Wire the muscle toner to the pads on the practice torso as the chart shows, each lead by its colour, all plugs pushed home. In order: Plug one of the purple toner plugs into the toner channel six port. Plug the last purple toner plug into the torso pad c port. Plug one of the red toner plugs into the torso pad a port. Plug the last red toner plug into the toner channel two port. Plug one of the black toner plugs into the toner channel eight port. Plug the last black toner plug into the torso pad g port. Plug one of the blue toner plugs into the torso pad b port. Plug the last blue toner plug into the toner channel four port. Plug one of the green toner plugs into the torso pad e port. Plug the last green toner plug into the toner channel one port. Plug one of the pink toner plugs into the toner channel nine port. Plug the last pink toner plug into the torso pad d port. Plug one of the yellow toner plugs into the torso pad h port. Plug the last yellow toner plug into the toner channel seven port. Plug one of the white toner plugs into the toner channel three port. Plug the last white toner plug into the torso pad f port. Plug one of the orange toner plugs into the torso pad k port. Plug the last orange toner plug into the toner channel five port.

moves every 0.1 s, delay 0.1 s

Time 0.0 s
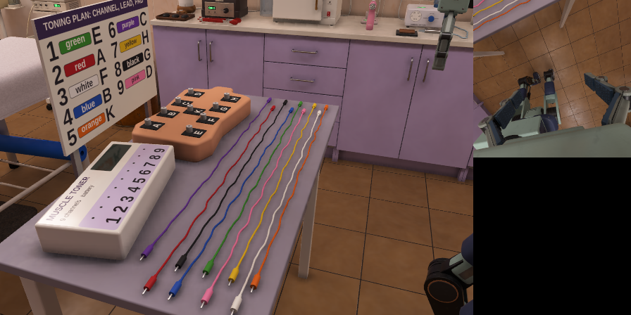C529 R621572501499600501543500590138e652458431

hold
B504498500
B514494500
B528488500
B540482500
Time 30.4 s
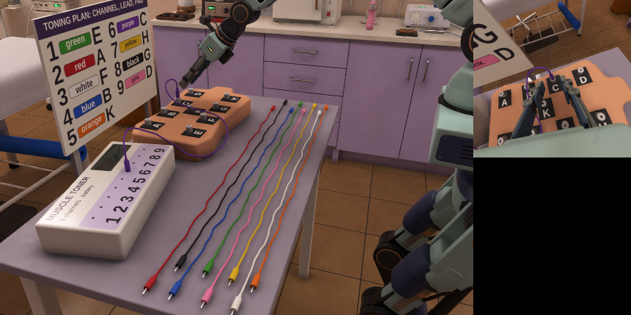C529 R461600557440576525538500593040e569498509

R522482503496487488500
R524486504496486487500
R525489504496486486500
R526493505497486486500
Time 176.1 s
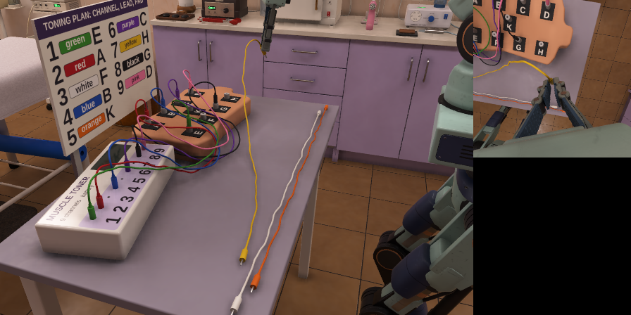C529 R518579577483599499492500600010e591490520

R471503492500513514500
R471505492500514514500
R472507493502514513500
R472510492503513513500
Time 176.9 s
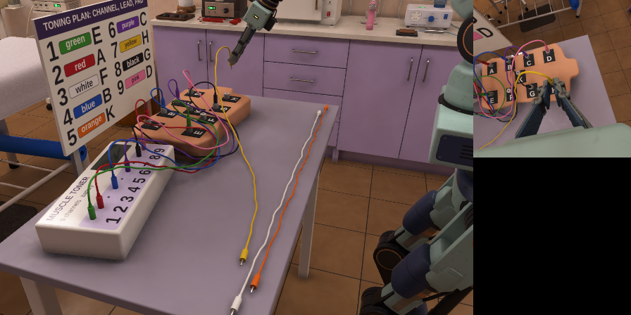C529 R494589570450585516531500595010e591485515

R493532497501503503500
R497530499501501502500
R499523499
R500514500
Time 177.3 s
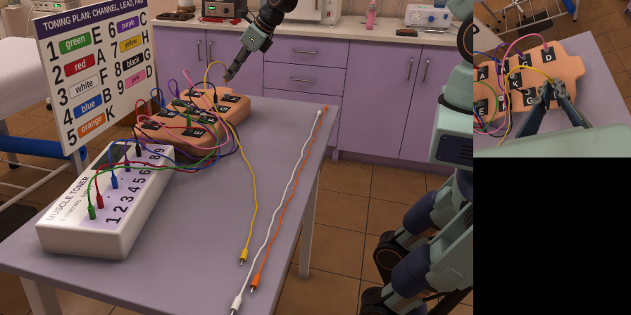C529 R491602570446582520535500594010e587491518

R501507500
hold
R500501500
hold
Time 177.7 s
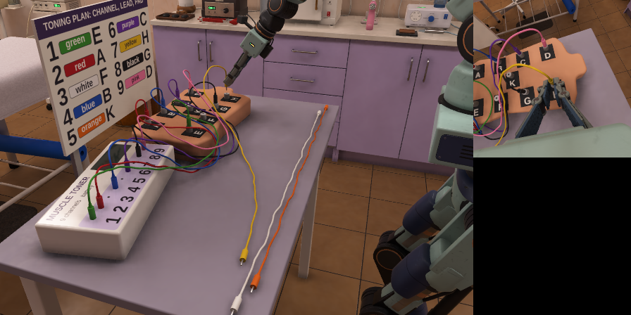C529 R491605570446582520535500594010e587493520

hold
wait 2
R501502499
R501504499
R500506499500500501500
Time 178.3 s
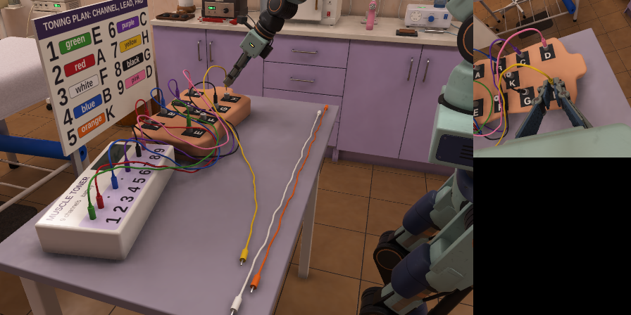C529 R491605569446582520535500594010e586493520

R500507500
R500509500
R500510499
R500512499
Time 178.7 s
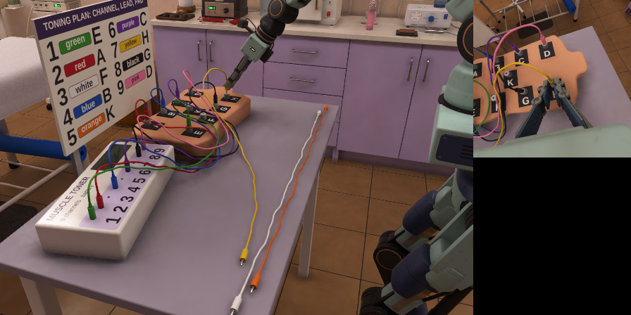C529 R492608569446581520535500594010e587495521

R501515499
R502515499
R502517498
R502515498
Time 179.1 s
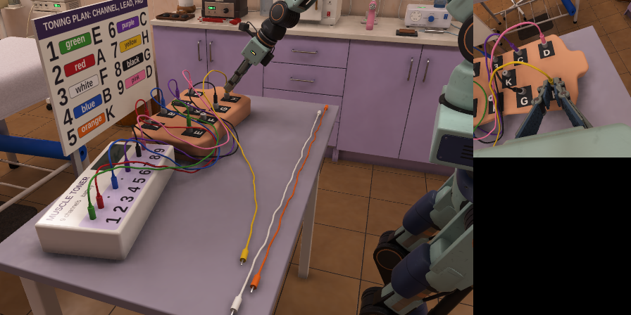C529 R492610569444580521535500594010e587496523

R502512499
R501508499
R500504499
R500501499
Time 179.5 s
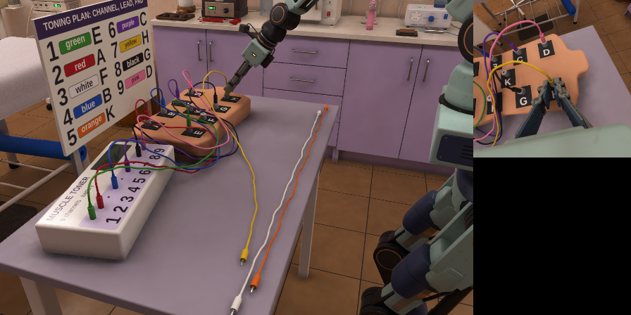C529 R492611569444580521535500594010e587496523

R500500500
hold
hold
R500500499500500499510
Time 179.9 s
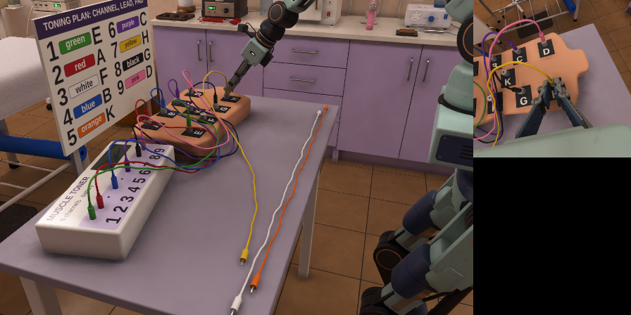C529 R492611569445581520535500594010e586496522

R500500499500500499509
hold
R500499501
hold
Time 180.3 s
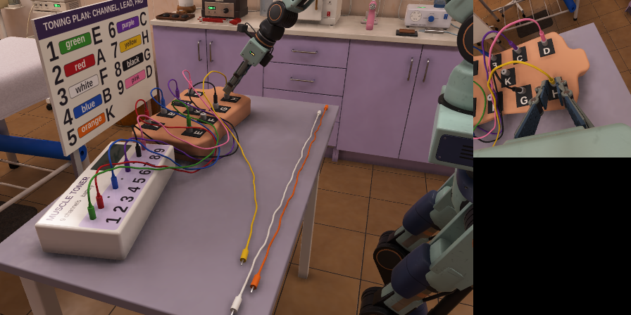C529 R492611569446582520535500594019e585496522

hold
hold
R505493498
R509484495500501500521
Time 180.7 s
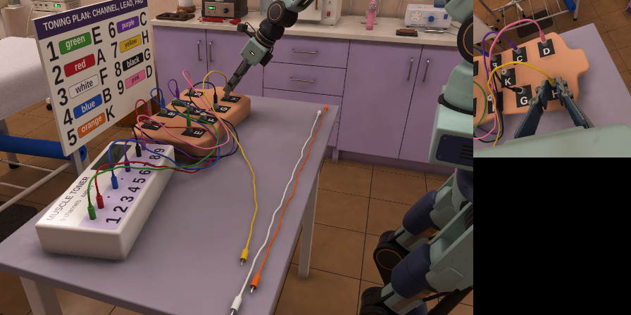C529 R492610569446582520535500594019e585496521

R511475488499503498500
R509471480498505495500
R506472471496507491500
R504474464495510489500
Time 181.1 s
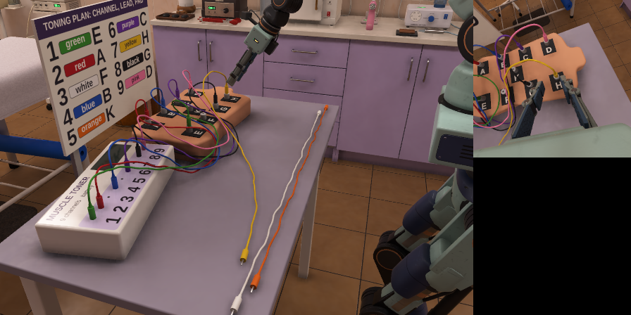C529 R496600563451584521540500592040e587486513

R503478458494512488500
R502482454494512487500
R501486451493512487500
R500490449492513487500
